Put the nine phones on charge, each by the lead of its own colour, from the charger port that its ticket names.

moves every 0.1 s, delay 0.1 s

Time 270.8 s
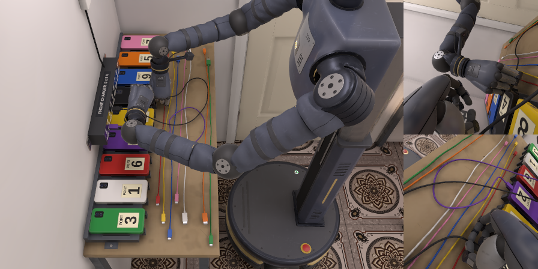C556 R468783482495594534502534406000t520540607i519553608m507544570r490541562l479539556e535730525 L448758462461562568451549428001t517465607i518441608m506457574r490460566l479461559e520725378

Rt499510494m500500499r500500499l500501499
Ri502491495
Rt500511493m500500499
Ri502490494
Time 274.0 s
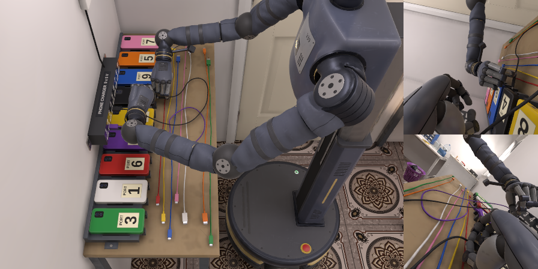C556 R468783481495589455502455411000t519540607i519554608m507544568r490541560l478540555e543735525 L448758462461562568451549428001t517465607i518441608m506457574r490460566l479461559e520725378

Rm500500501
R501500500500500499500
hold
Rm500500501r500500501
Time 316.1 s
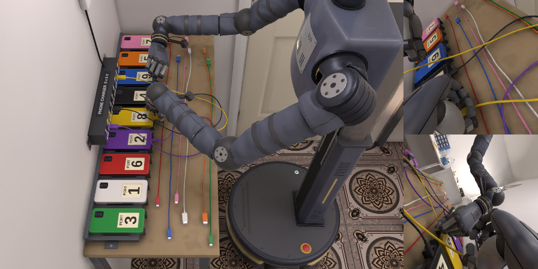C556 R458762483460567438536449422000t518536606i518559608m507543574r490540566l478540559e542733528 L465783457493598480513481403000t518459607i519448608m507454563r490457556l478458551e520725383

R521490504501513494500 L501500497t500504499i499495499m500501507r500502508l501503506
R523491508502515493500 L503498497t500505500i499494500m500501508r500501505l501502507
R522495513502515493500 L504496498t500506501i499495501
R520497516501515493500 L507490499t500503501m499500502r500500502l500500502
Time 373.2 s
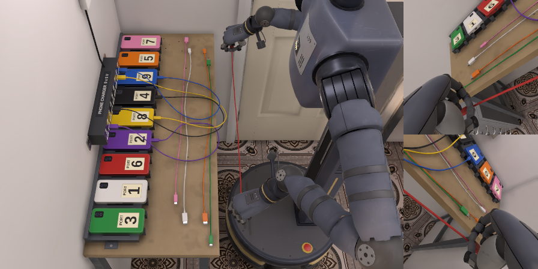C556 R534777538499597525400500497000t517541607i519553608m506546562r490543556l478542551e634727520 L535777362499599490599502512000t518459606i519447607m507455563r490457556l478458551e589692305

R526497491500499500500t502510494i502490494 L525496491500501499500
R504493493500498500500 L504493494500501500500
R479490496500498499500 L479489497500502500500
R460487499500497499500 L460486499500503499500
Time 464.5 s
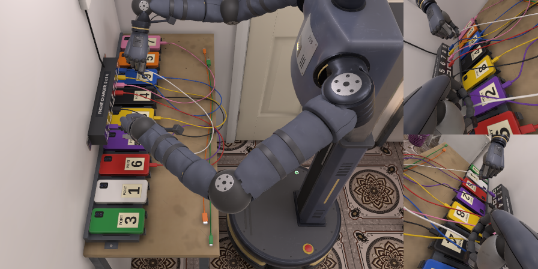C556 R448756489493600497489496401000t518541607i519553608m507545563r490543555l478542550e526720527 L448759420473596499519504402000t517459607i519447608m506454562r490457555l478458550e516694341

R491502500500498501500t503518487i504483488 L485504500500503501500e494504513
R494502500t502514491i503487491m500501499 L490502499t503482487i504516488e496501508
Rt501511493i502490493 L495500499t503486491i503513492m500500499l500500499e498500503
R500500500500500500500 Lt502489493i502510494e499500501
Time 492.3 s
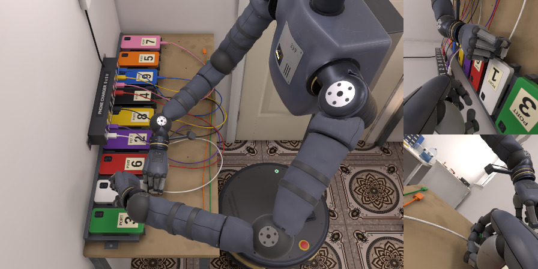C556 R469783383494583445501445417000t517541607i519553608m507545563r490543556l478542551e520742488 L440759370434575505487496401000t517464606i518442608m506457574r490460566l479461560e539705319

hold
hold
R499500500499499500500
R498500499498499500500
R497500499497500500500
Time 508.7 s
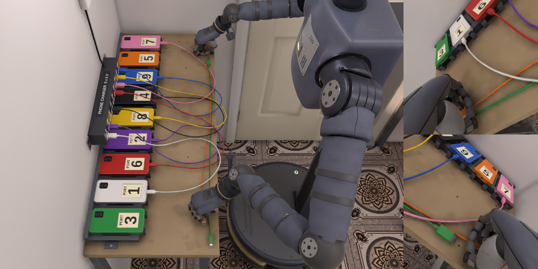C556 R504790546499600499400499491000t518540607i519554608m506543574r490540566l479539560e606728548 L503789369500599485600501507000t517460607i519446608m506457574r490460566l479461560e566710314

Rt501508495i501493496m500500498r500500498l500500499 Lt502492495i502508496m500500499r500500498l500500499
Rt502515490i503486491m500500497r500500497l500500497 Lt503484489i503515490m500500497r500500497l500500497
Rt503521486i504481487m500500497r500500497l501500497 Lt504479485i504519486r500500497
Rt503520486m500500497r500500497 Lm500500497r500500497l501500497
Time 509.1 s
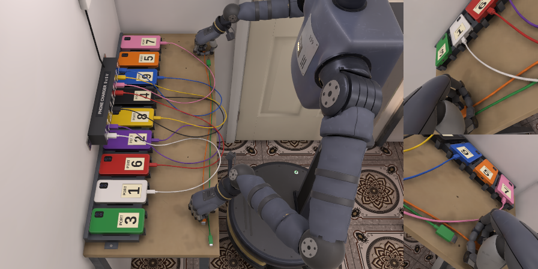C556 R504790546499600499400499491000t518541606i519553607m506543572r490540565l479539558e606728548 L503789369500599485600501507000t518459606i520447607m506457573r490460565l479461558e566710314

Rm500500497r500500497l501501497 Lt503480486i504518487m500500497r500500497
R502502500m500500497r500500497 L502502499m500500497r500500497l501499498
R502499500m500500497r500500497l500500498 L502499499m500500497r500500497l500499498
R501495499m500500497r500501497l500500498 L501494500m500500497l500500498
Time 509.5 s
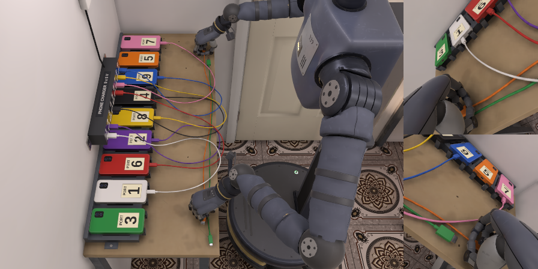C556 R504790546499600499400499491000t518542605i519553607m506544569r490540561l479540555e606728548 L503789369501599485600500507000t517459606i519447607m507456569r490460561l479461555e566710314

R501489499t502517488i503483489m500500497l500500498 L500488500500500500500m500500497r500499497l500500498
R501487500t502513491i503487492m500500497r500501497l500501498 L500486501t503482487i504517488m500500497l500499498
R500489500t501509495i502491495m500500497l500501498 L500490501t502486491i503513492m500500497r500499498l500499498
R499493499m500501498r500501498 L500494500t502490494i502510495r500499498l500499498
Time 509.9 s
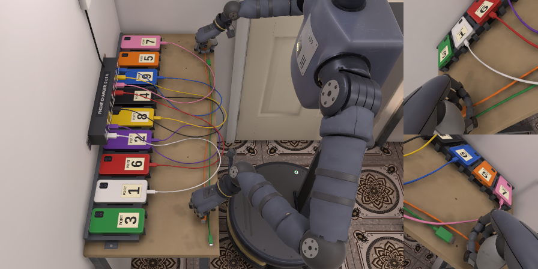C556 R505786545500600500400500491000t518541606i519552607m506544565r490541558l479540552e607726549 L504785370501599485600500507000t517459606i519447607m507456565r490459558l479460552e566708313

Rl500501499 Lt502491494i502509495m500499498l500499499
Rm500501499r499502499 Lr499499499
Lm500499500r499498499l500499500
hold
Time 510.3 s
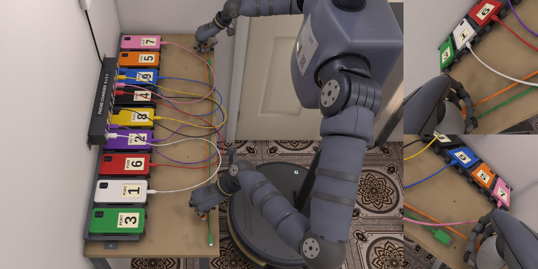C556 R504785545500600499400500491000t518541607i519553608m506545563r490542556l478541551e607726550 L504784370501599485600500507000t517459606i519447607m507456562r490458556l478459551e566707313

hold
hold
Re501508491
Re501517479
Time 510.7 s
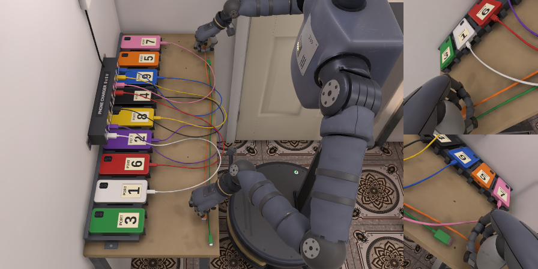C556 R504785545500600499400500491000t518541607i519553608m506545562r490543556l478542551e607726550 L504784370501599485600500507000t517459606i519447607m507455562r490457555l478458551e566707313

Re500521473
Re498522471
R500500500e496521470
Re495517474
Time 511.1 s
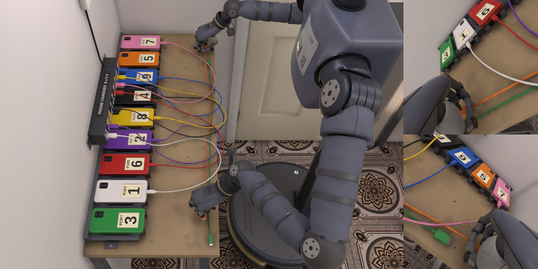C556 R504785545500600499400499491000t518541607i519553608m506545562r490543556l478542551e607734539 L504784370501599485600500507000t517459606i519447607m507455562r490457555l478458551e566707313

hold
hold
hold
R502496500503501500500 L502495500498499501500
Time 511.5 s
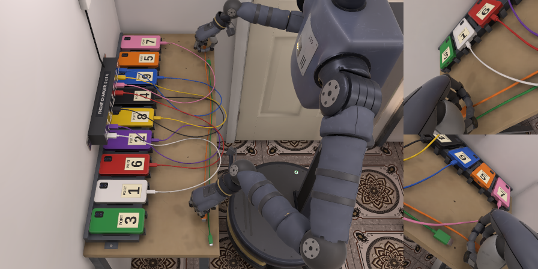C556 R504785545500600499400500491000t518541607i519553608m506545562r490543556l478542551e605739533 L504784370501599485600500507000t517459606i519447607m507455562r490457555l478458551e566707313

R506491500505502500500 L506491499496497501500
R516487498506503500500 L516489496495496502500
R526486495507504500500 L526488493494496502500e507494495
R537489491 L538490489496497501500e513486490
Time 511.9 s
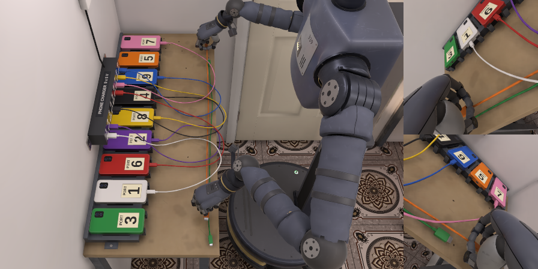C556 R508781545500600506400500494000t518541607i519553608m506545562r490543556l478542551e609738531 L507781369500598480599502510000t517459606i519447607m507455562r490457555l478458551e567707312

R545493488502501500500t501511493i502489493 L547493487498498500500t502489493i502510494e520480487
R549497487t502513492i503488492 L551497486499499500500t502487492i502512493
R551499487500499500500t502515490i503486490e548475477 L552499486i502511493
R548500487500498499500t502517488i503484488e545472477 L550500486500501500500t501490494i501509495
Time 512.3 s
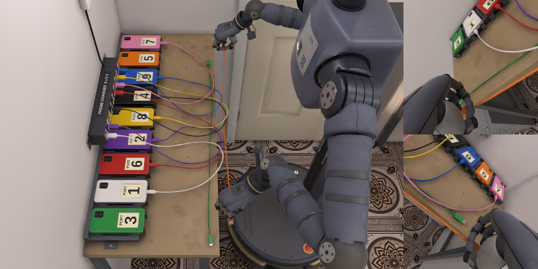C556 R526778540500599510400500496000t518541607i519553608m506545562r490543556l478542551e628732523 L526777363499597476599504513000t518459606i519447607m507455562r490457555l478458551e575699307

R541500488500498499500t502515490i503486490e537471481 L543499488
R522497490i503487491 L523496491500501499500
R499493493500498500500t501510494i502491494 L499493494500502499500i497507495
R473489497499497500500 L473490497500502500500
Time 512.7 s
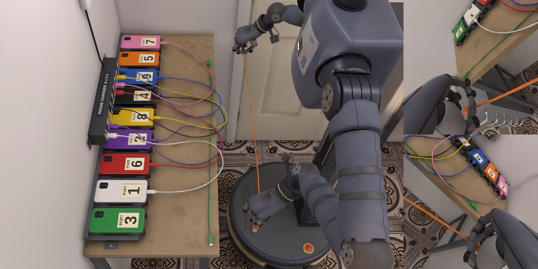C556 R543777535500599511400500494000t518541607i519553608m506545562r490543556l478542551e643721514 L543776358499597476599504512000t520460607i525448608m507455562r490457555l478458551e581690304

R455487500499497500500 L456487500500503500500
R449488502500495499500 L449487505500506499500
R448490503500491499500 L448489508500508500500
R450492505500488500500e447514537 L449492512500511500500
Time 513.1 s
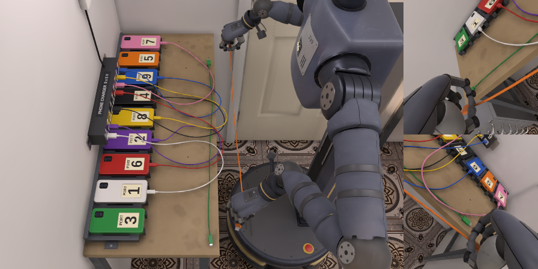C556 R527772534499599510401500488000t518541607i519553608m506545562r490543556l478542551e629730524 L527771358498597476600504506000t520460607i524448608m507455562r490457555l478458551e578688303

R452494506500486501500t501511493i502489493 L452494515500514500500t500487492i497509494
R457495505500485501500t502513492i503487492 L457496517500516501500t500485491i497511493
R464496502500484500500t502515490i503486490 L464496519500517501500t501483489i500514491
R472496499500483500500t502517488i503484488 L472496521501518500500t503481487i503516488
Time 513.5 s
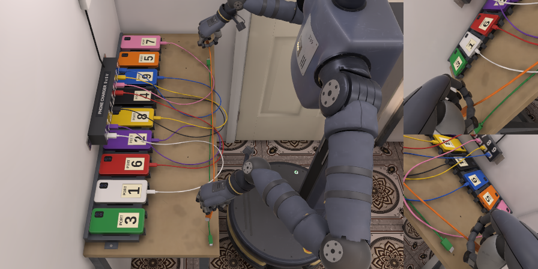C556 R506769537497599510405501468000t518541607i519553608m506545562r490543556l478542551e607734540 L506769364493597476599503486000t517460607i520447608m507455562r490457555l478458551e571694306

R478496497500482501500t503519486i504483487 L478496522501518500500t504479485i504518486
R481496495499481501500t503521485i504481486 L481496522500518501500t504479484i504519485e484503505
R481495494499481500500 L481495524500518501500t503482488i503516489
R481493493500482500500e470495510 L480492527500519500500t502487491i502512492m500499499r500499499l500500499
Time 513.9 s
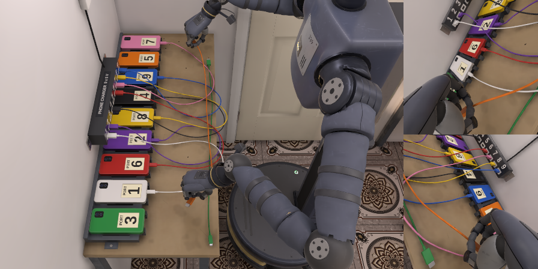C556 R495767536495599509417501444000t518542606i519552608m506545562r490543556l478542551e593730550 L495767374487597479592504460000t517459607i519447608m507455562r490457555l478458551e564697308

R481491491500482500500 L481491531500519500500t502490494i502509495
R481489489500482500500t503519487i504482487 L481490533500518500500
R481489489500482500500t502515490i503486490r500501499l500501500 L482489534501518500500l501500501
R481490489500482501500t502514491i503487491 L481489535501518500500t502489493m500501501r500500501
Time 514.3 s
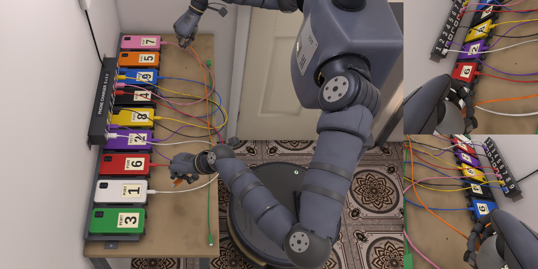C556 R486764532493599507436501423000t518542606i519552608m506545562r490543556l478542551e580727554 L486763387482597484577503436000t517459607i519447608m507454562r490456555l478458550e554699312

R480492489500483501500t501512493i502489493 L480491536500517500500
R478496489500485502500t502514491i503487491 L478493539500515501500
R475500490500488503500t502516489i503485489l501499500 L477496543500513501500e464504527
R474503490501490504500t503518487i504483487 L476498545500512500500
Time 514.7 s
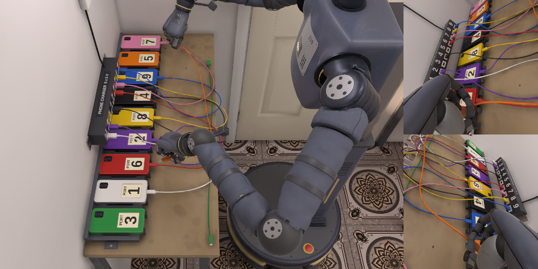C556 R477761527490599506458501409000t518541607i519552608m506545562r490544555l478543550e566725554 L477759404478597489558504419000t517459607i519447608m507455562r490456556l478458551e541702321

R473504491501491505500i504484488 L475498546500511501500t502487492i502512493
R473505491501491505500t502513492i503488492m500501499 L475499547500511501500t503485490i503513491
R473505491501490504500t501511493i502489493l500501500 L475499547500511501500t503483488i503515489
R472505491502490504500t501510494i502490494m500501500 L474498547500510501500t503481486i503517487
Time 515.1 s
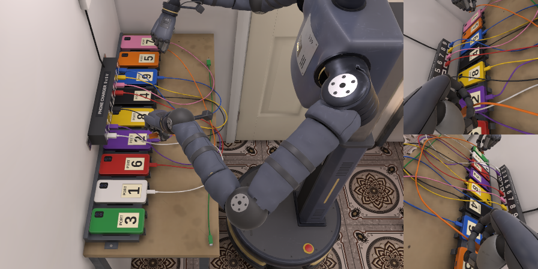C556 R465762523483598505472500404000t518541607i519552608m506545562r490544555l478542550e554725548 L466759425476597493543504410000t517459607i520447608m507455562r490456556l478458551e525703336

R472505491502491505500m500500501 L474499546501510501500t504479485i504518486
R473505491501491505500l500499501 L475499545501510501500t504478484i504519485
R474505492501491505500t501511493r500500501 L476499542500510501500
R477505494501493504500 L476500533500509501500
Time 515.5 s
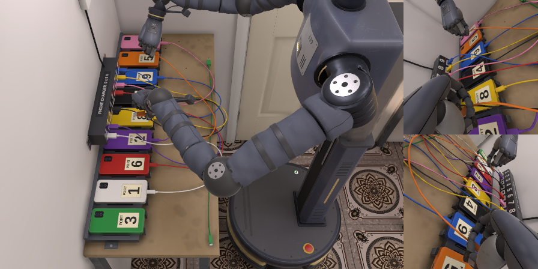C556 R452765519476597504487501401000t518541607i520552608m506546562r490544555l478542550e541723542 L455759445474597497528504404000t517459607i519447608m507455562r490456556l478458551e513703356

R480505496501494503500l501500500 L476502522500507501500
R483504497501495503500 L477504511500505501500
R486503498501496502500 L479505503501504501500
R491502499 L484504499501503501500
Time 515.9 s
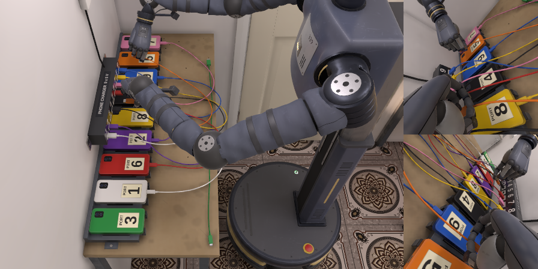C556 R442767517471596502497501400000t518541607i520552608m506546562r490544556l478542551e531720536 L444759456473596499517504401000t517459607i519447608m507455562r490456556l478458551e508702372

R495501500500499501500 L490502499500502501500
R498501500 L496501500t503482487i503516488
Lt502486491i502513492m500499499r500500499l500500499
Lt502489493i502510494
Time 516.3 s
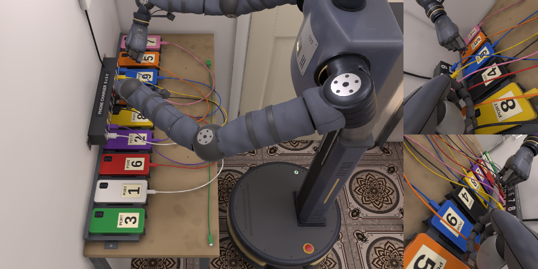C556 R439768517469595502499502400000t518541607i520552608m506546562r490544556l478542551e528718534 L439761456473596501513504401000t517459607i519447608m507455562r490456556l478458551e508702377

R500499500501500500500
hold
Lm500501501l500500501
hold
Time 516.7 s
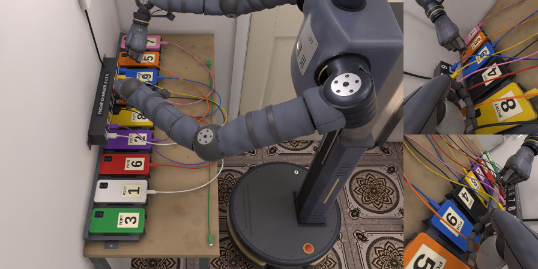C556 R439768517469595503499503400000t518541607i520552608m506546562r490544556l478542551e528718534 L439761456472596501514505401000t517459607i519447608m507454562r490456555l478458550e508702377

Lr500500501
L499499499
L497498499
L496498500
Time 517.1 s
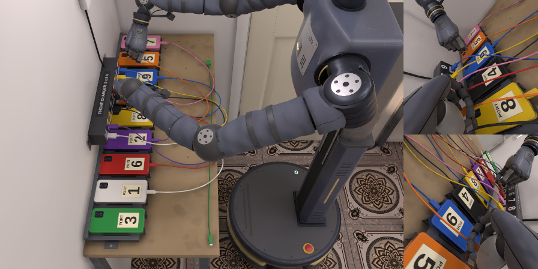C556 R439768517469595503499503400000t518541607i520552608m506546562r490544556l478542551e528718534 L439761456472596501514505401000t517459607i519447608m507455562r490456556l478458551e508702377

L496498501
L495498501
L495499500
L495500499
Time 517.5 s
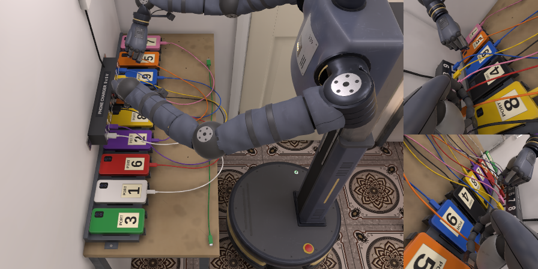C556 R439768517469595503499503400000t518541607i520552608m506546562r490544556l478542551e528718534 L437760456473596501513505401000t517459607i519447608m507455562r490456556l478458551e507701379

L494500499t503487491i503512492
L493500499t503485490i503514491
Lt503483488i503515489
L493499498t504481487i504517488
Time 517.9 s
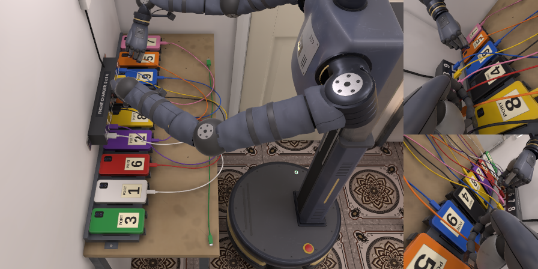C556 R440767517469595503499503400000t518541607i520552608m506546562r490544556l478542551e528718534 L436760457473596501513504401000t517459607i519447608m507455562r490456556l478458551e507701381

Lt504479485i504518486
L494499498t504478484i504519485
hold
hold
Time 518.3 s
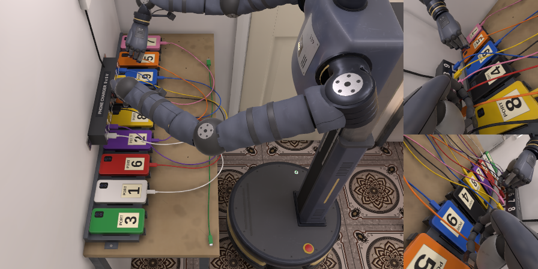C556 R440767517469595503499503400000t518541607i520552608m506546562r490544556l478542551e528718534 L436760457473596501513505401000t517459607i519448608m507455562r490456556l478458551e507701381

L495500498
L497500498
L499500498
L500501498
L500502498
